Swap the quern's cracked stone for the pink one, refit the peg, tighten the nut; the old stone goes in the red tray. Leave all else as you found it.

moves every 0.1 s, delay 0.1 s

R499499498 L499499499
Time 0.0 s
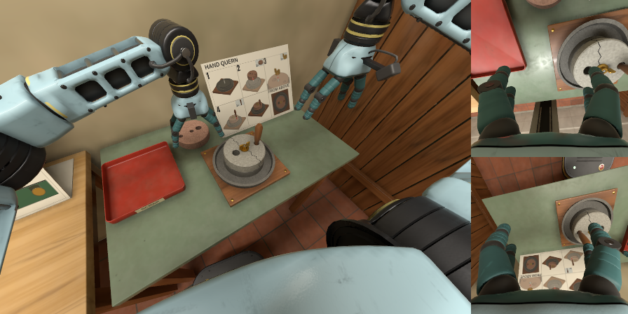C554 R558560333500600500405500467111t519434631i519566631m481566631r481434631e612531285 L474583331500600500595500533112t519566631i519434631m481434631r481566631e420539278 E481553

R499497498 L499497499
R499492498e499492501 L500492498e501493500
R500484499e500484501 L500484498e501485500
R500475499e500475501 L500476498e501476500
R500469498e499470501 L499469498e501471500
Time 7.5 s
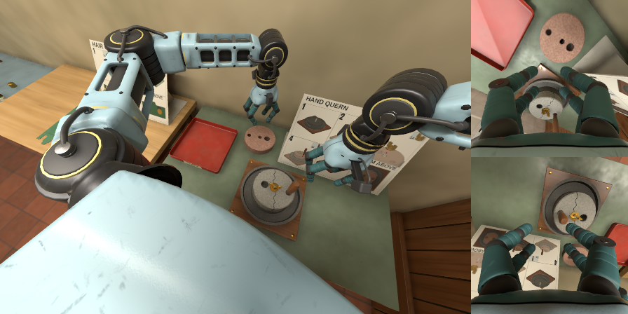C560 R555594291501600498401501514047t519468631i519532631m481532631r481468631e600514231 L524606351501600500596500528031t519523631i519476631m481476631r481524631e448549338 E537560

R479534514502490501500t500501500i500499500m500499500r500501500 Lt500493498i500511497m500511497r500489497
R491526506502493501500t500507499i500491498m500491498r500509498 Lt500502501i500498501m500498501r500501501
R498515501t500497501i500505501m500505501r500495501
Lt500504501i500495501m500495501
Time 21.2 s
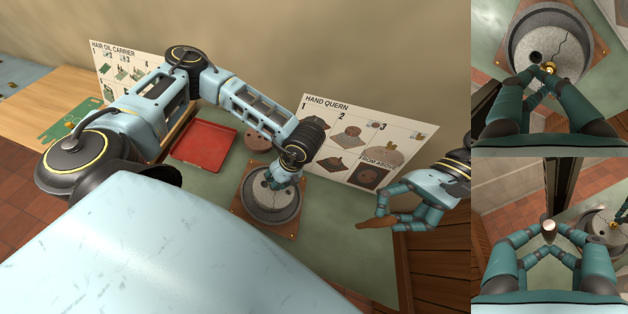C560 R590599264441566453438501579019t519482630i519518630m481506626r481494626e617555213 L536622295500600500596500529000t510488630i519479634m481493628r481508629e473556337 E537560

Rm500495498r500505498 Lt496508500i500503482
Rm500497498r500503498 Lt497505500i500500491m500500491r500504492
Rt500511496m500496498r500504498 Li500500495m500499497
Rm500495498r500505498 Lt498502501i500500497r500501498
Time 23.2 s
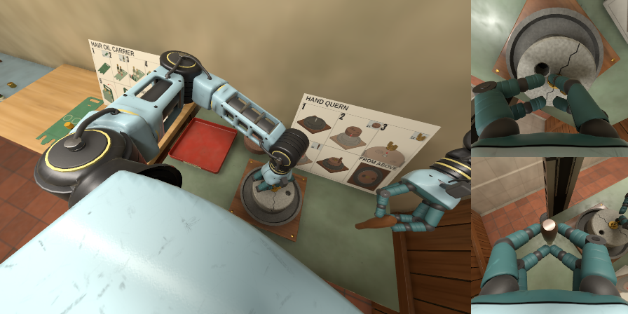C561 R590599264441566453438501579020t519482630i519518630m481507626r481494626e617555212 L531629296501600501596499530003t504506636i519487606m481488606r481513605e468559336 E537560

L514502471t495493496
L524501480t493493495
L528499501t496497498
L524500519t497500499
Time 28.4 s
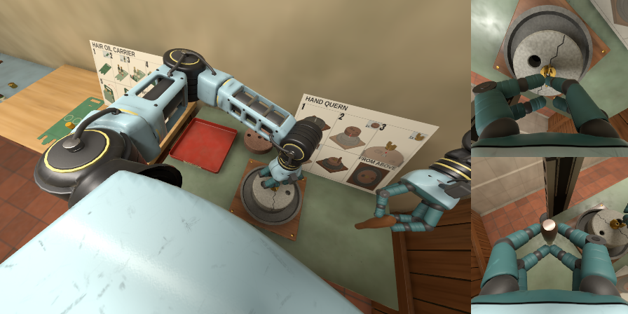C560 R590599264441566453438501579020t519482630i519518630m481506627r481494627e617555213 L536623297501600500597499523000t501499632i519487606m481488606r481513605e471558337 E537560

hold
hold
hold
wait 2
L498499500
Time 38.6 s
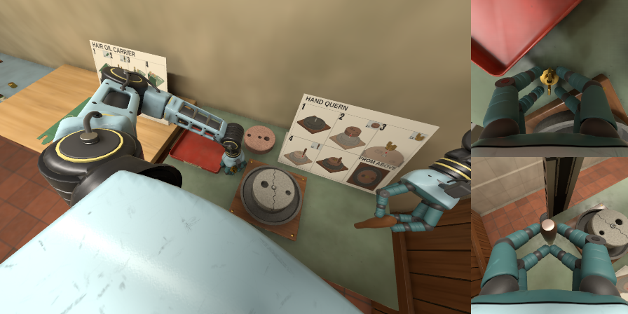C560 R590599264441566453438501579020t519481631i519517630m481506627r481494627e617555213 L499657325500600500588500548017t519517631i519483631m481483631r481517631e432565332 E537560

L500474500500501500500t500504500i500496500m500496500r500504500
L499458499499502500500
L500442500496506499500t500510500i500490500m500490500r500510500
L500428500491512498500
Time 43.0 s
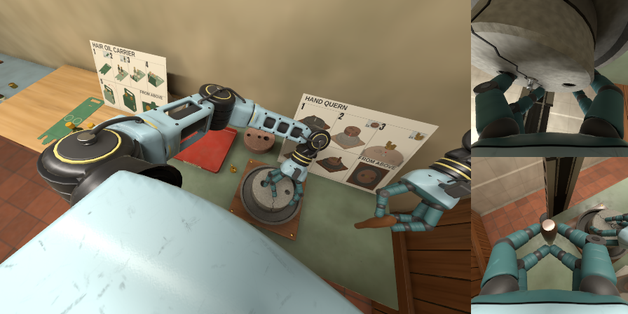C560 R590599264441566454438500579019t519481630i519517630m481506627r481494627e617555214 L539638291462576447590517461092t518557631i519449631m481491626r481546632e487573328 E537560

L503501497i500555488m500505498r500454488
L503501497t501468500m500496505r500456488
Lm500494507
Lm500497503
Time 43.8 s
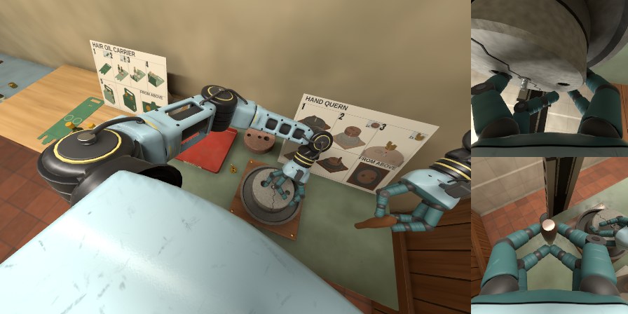C560 R590599264441566454438500579019t519481630i519517630m481506627r481494627e617555214 L541638289463576447591517461092t519550632i519442629m481508617r481538632e489573326 E537560

L500494498506501500500
L500490497507501500500i500562489m500500501
L499485498
L499480498
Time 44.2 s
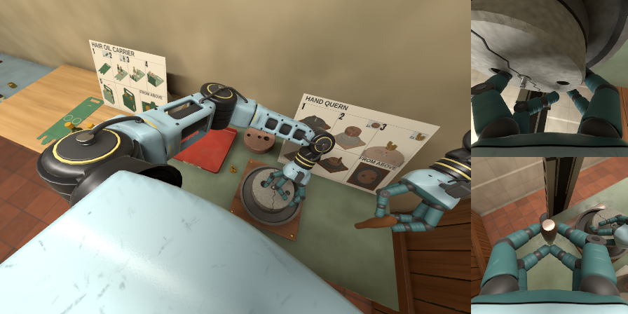C560 R590599264441566453438501579019t519481630i519517630m481506627r481494627e617555213 L541637288464579451591518462091t519549632i519441629m481508617r481537632e488572326 E537560

L499477499t500472499i500561490r500461488
L500472501
L500471501
L500467501
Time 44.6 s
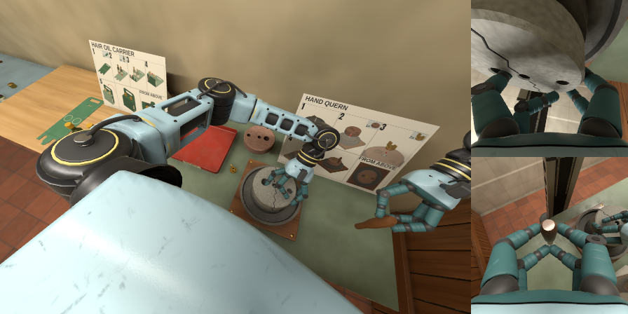C560 R590599264441566453438501579019t519481630i519517630m481506627r481494627e617555213 L541631288464580451591518462091t519548633i519441629m481508618r481536632e487570328 E537560

L498464500e502482504
L494459504e499481506
L488458509502501502500e491479509
L475470519502503502500e481484512
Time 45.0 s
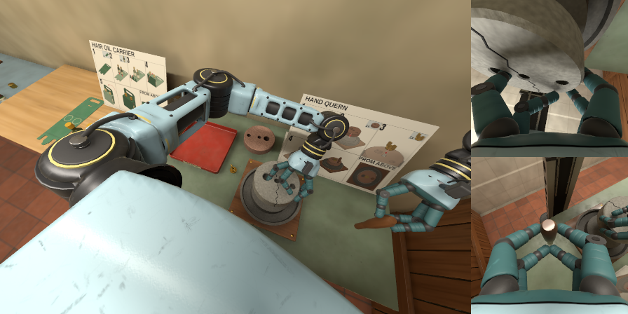C560 R590599264441566453438500579019t519481630i519517630m481506627r481494627e617555213 L541622289464580451591518462091t519548633i519440629m481508618r481536632e486565330 E537560

L462483528502506502500e472488514
L452496535502511502500e467494513
L447501539501515502500e466495511
L446504540501519502500e465495509
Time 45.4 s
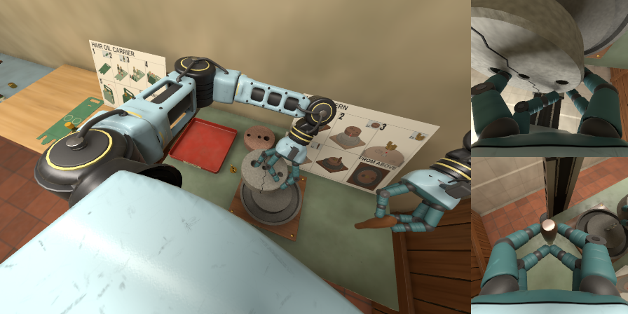C560 R590599264441566453438501579019t519481630i519517630m481506627r481494627e617555213 L529615298460580455587518455091t518548633i519440629m481508618r481536632e477561335 E537560

L446505540502520502500e467488508
L446507540502521502500e468483507
L446508540503521502500e467484505
L446510539503521501500e468491502
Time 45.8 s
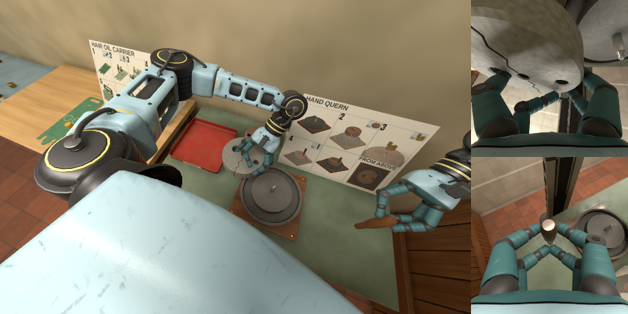C560 R590599264441566453438501579019t519481630i519517630m481506627r481494627e617555213 L510619312452580465575517436091t518547633i519440629m481508618r481536632e464558338 E537560

L447512539503520501500e466496500
L447514538503520502500e468496499
L447516537503520502500e467499497
L448518537503521501500e469497496
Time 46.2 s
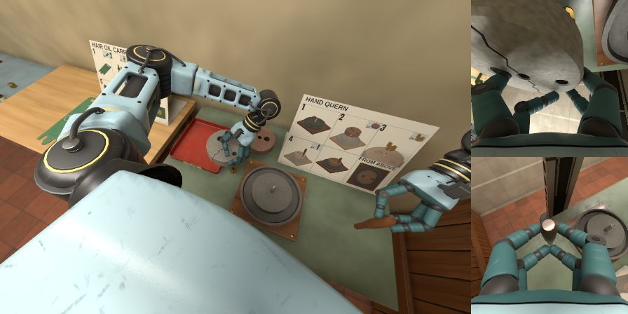C561 R590599264441566453438501579019t519481630i519517630m481506627r481494627e617555212 L493625326445580477558517420091t518547633i519440629m481508618r481535632e452556338 E537560

L449519537503521501500e468499494
L449520536503521501500e469498493
L450520536503521501500e471499492
L452518534503520501500
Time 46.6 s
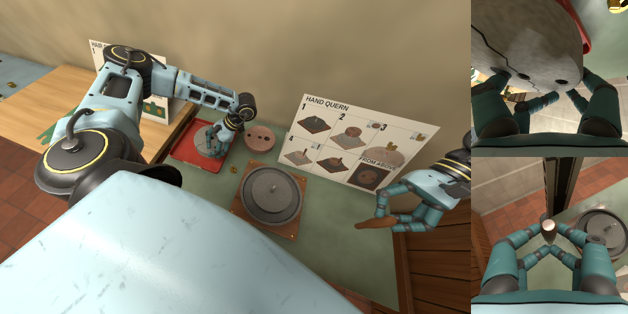C561 R590599264441566453438501579019t519481630i519517630m481506627r481494627e618555212 L475633339441580490537516409091t518547633i519440629m481508618r481535632e440556336 E537560

Ri501483494 L457516530503519500500
L467511523504516500500
L477506515504512500500
L488500508
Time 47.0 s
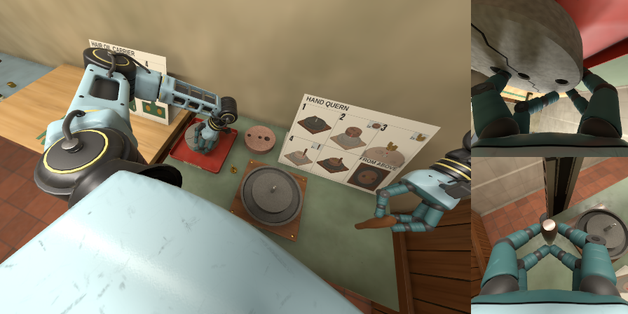C561 R590599264441566453438501579020t519482630i519518630m481506627r481494627e618555212 L462639348441581501520516403091t518547633i519440629m481508618r481535632e431556333 E537560

L496497503503504500500
Ri501481493
hold
hold
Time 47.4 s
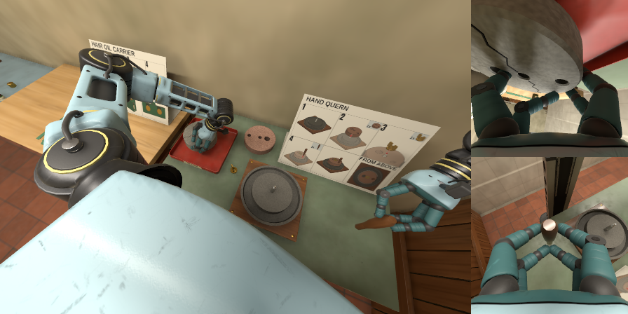C561 R590599264441566453438501579020t519482630i519518630m481506627r481494627e618555212 L459641351441580506513517402091t518547633i519439629m481508618r481535632e429556332 E537560

hold
L501499495503500497500
L501505493504500495500
L501515493
L501520495
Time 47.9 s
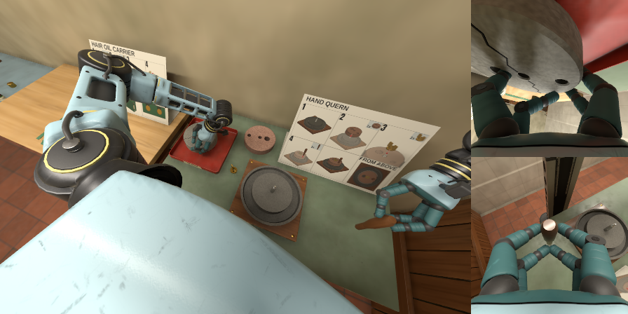C561 R590599264441566453438501579019t519482630i519518631m481506627r481494627e618555212 L459642350442581506513517402091t518547633i519439629m481508618r481535632e428556331 E537560

L501519497
L502514498
L502508498
L502504497
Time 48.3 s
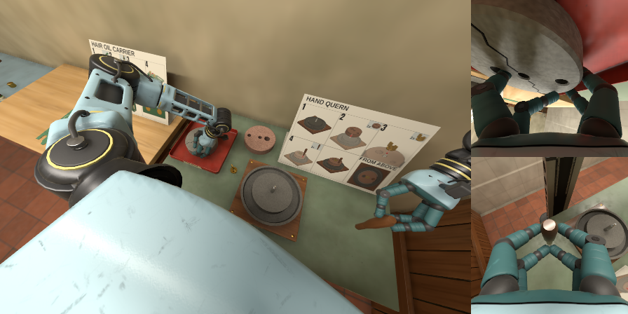C561 R590599264441566453438501579019t519482630i519518631m481506627r481494627e618555212 L459650349444582507514518403091t518547633i519439629m481508618r481535632e430559332 E537560

hold
L501499498
hold
hold
L500504499502500501500t500487500i500534502r500481496
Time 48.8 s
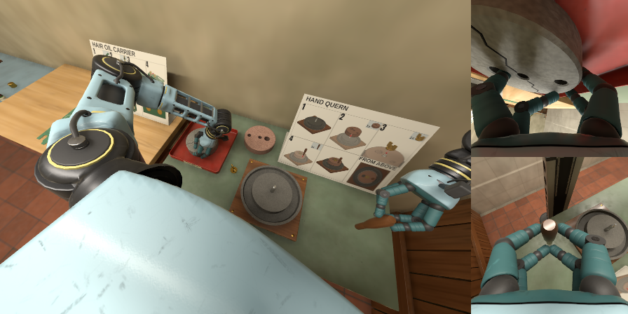C560 R590599264441566453438501579019t519482630i519518631m481506627r481494627e618555213 L459652350444582507514518403091t518546633i519439629m481508618r481534632e431560333 E537560

L500503501501500502500t501500500i500499500r500499500
L500502503500501505500t500502500i500498500m500498500r500502500
L500501505499501506500t500501500i500500501m500499500r500501500
L501500507499502508500t500502501i500499501m500497501r500502500
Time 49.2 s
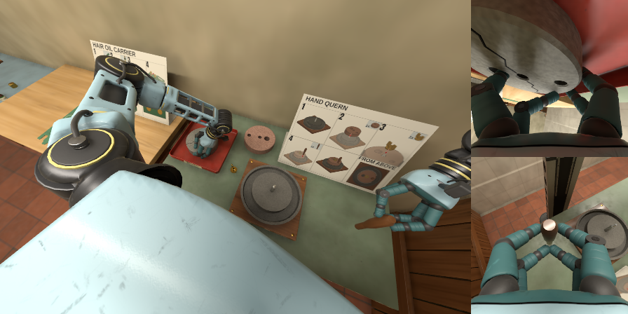C560 R590599264441566454438500579019t519482630i519518631m481506627r481494627e618555214 L459652351442581507514518403096t518548633i519436628m481508618r481536632e432560334 E537560

L501497507499501508500i500500501m500496502
L500493505t500512500i500494501m500467511r500521499
L500489502t500511499i500496502m500456513r500517499
L499483500t501515497i500498501m500446511r500524497
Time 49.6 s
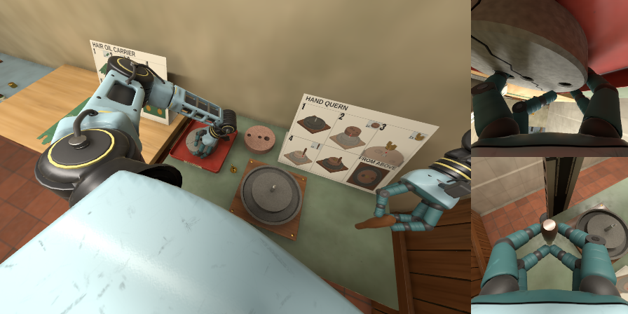C560 R590599264441566453438501579019t519482630i519518631m481506627r481494627e618555214 L459651353435576506511517402105t518555633i519434629m481501621r481545632e437561335 E537560

L498476499t501507498m500456505r500510499
L498465496500502500500t500502499i500498499m500470500r500504500
L501458493500506498500t500496500r500498501
L514462495500518494500t500494500i500501500
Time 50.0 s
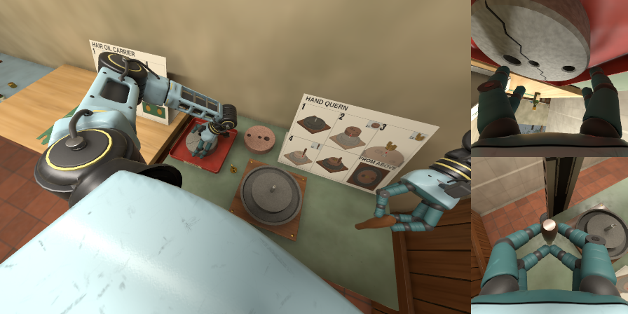C560 R590599264441566453438501579019t519482630i519518631m481506627r481494627e617555213 L459646353435576507510518402112t519568631i519433631m481450633r481564630e433558334 E537560

L529473499499532490500t500495500i500504500m500497499r500498500
L541485505497545486500i500506500
L548494510495553483500m500499500
Rt500511496i501481492 L550499512493555483500i500503500m500499500
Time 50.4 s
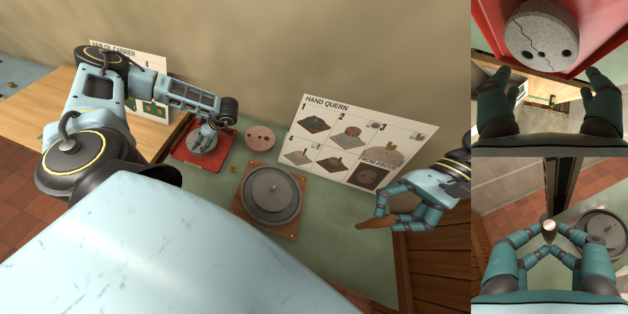C560 R590599264441566453438501579019t519482630i519518631m481506627r481494627e618555213 L467634353449582524481517403109t519561631i519436631m481440631r481561631e428554332 E537560

L551501513492552484500
L552502514494540488500
L554502515496529493500e524497512
L555504515501525499500e538498517
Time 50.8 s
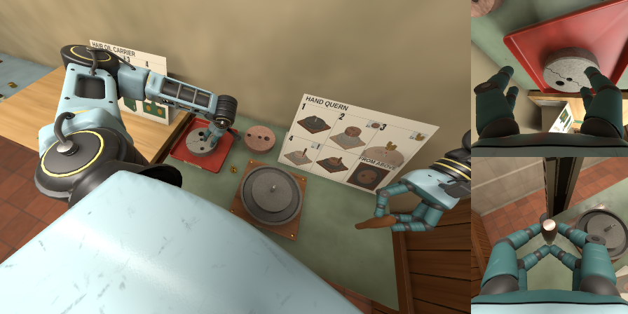C560 R590599264441566453438501579019t519482630i519518631m481506627r481494627e618555214 L485634358483591537433517428106t519561631i519439631m481439631r481561631e425553331 E537560

L555505515506529503500e544498517
L554507514511538505500e541502513
L553507513515545506500
L551508512518550504500
